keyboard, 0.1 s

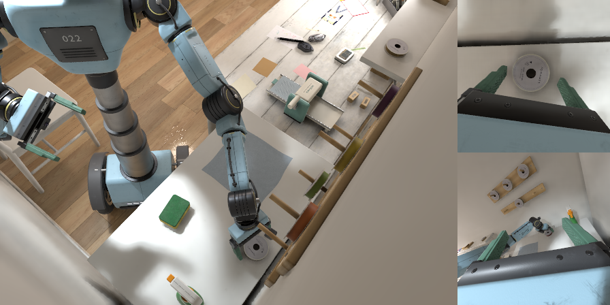R -339 657 409, 91 7 -41, -41 32 -86, 110. L 127 1028 255, 24 92 -30, -80 2 -60, 104. Camera 1965, 4 87 49, 100 -5 0

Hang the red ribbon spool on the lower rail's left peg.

L> d2 f3
